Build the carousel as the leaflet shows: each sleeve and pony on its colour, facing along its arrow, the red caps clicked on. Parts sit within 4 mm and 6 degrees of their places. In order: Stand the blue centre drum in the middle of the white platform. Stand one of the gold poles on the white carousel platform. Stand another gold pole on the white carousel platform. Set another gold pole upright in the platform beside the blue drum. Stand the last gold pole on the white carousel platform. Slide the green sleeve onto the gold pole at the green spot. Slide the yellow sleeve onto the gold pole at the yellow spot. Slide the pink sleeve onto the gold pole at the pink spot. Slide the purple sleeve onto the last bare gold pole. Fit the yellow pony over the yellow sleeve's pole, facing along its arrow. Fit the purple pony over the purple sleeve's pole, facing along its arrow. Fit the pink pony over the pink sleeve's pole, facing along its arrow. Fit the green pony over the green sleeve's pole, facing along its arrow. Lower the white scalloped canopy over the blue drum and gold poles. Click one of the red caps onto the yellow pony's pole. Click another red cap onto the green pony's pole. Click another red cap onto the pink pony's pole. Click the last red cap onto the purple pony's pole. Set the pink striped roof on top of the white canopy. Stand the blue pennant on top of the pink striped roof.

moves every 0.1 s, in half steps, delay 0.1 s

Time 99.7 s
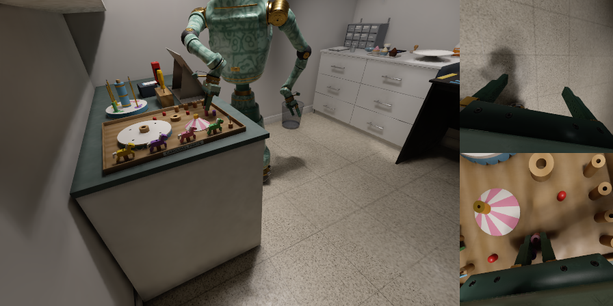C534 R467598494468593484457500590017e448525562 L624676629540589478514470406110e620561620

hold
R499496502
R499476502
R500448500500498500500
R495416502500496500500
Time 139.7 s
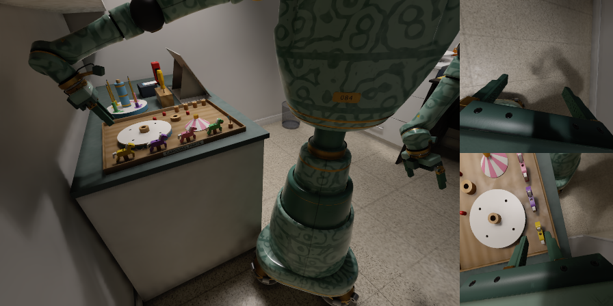C534 R399570405534593517544500410033e444496421 L684650401540589478514470406110e679531411

R499514493504464495500
R498512495504466495500
R499512493503474497500
R499508497503486499500
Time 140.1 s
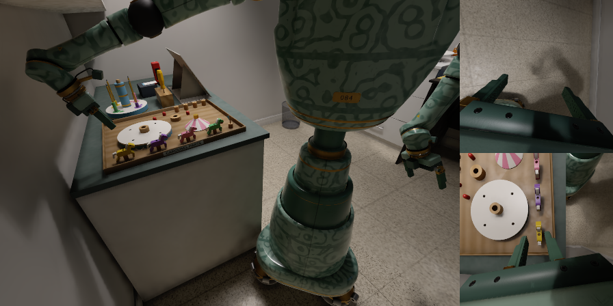C534 R398572404532591526563500422033e445499414 L684650401540589478514470406110e679531411

hold
hold
hold
R500498500 L500504500
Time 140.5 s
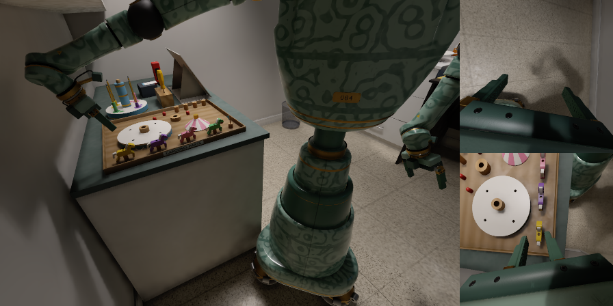C534 R398574403531591529567500426033e445500413 L684650401540589478514470406110e679531411

Re497500514 L500510500e492508510
Re493504523 L500516500e490514515
R500498500e494508526 L501522503e490520515
Re493508523 L500528500e487526510
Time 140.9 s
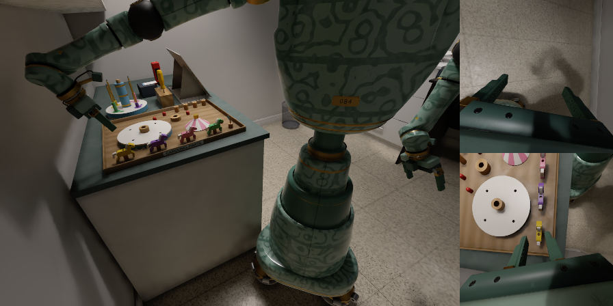C534 R398573403531591529568501426033e444501416 L684653401540589478514470406110e677534413

R501496498498500499500e493510523 L500534500e486532507
Re493512523 L500538500e487536506
R502498501e494514521 L500540500e487538506
Re494514519 L502542501e485540505
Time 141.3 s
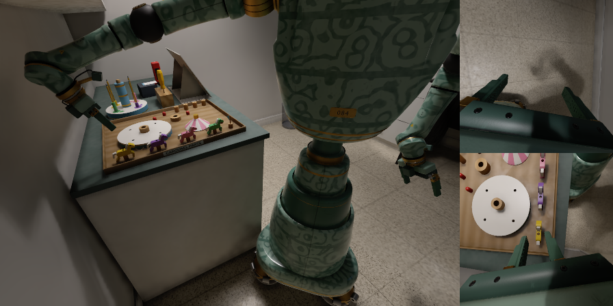C534 R398573403531591528568500426033e443503420 L684660401540589478514470406110e675539414

Re496514516 L500542500e486540503
R500500500e497516514 L500540500e488538504
Re497518512 L500536500e488536504
Re498516510 L500532500e488532504
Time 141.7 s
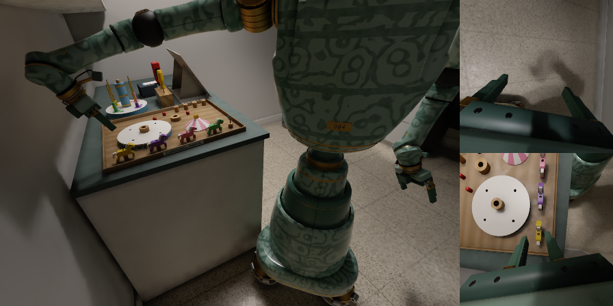C534 R398573403531591528568500426033e442507424 L685670401541589478514470406110e671549415

R502500501e498514506 L500528500e488528502
Re499512504 L501522498e488522502
Re499508502 L500516500e490514504
L498508499e489508506
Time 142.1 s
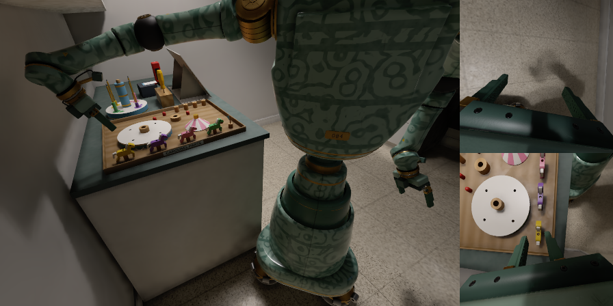C534 R398573403531591528568500426033e442509425 L684674401540589478514470406110e669554416

L500502500
hold
hold
R501502498500500500506
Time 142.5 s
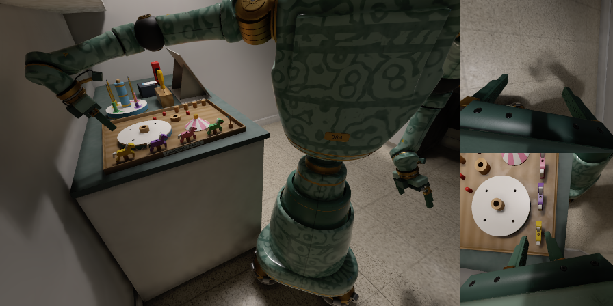C534 R398573403531591528568500426033e442509425 L684675401541589478514470406110e668554416

hold
R500502500
R500516500
R500538500
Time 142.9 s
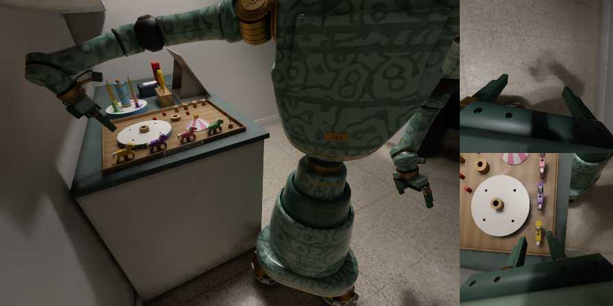C534 R398574403531591528568500426039e442509425 L684675401541589478514470406110e668554416

R497562501
R497576501502500501500
R498578499
R498574499
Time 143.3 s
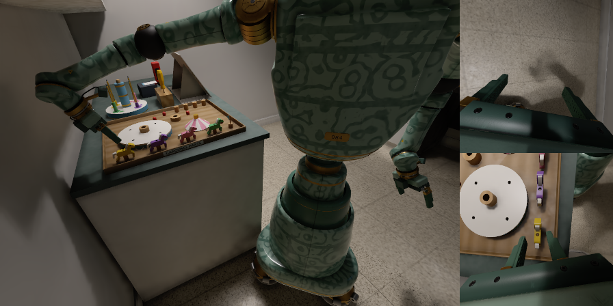C534 R398587403531590529567500426039e441514422 L684675401541589478514470406110e668554416

R497562501
R499550502500498500500
R500532500
hold
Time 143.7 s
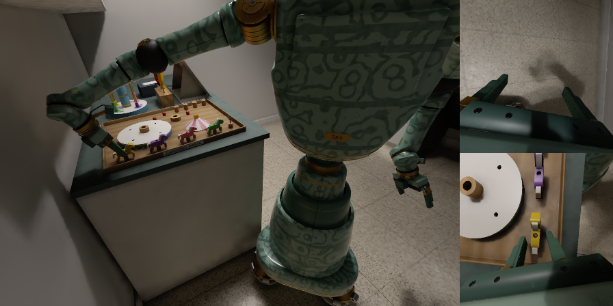C534 R398600403532590529568500427039e443524414 L684675401541589478514470406110e668554416

hold
hold
hold
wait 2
Re498490499
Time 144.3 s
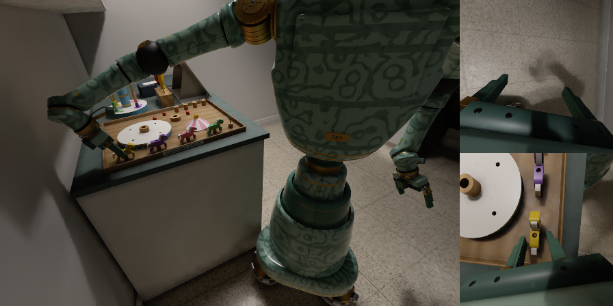C534 R398600403531590529568500427039e443524414 L684675401541589478514470406110e668554416

hold
hold
R500500500
hold
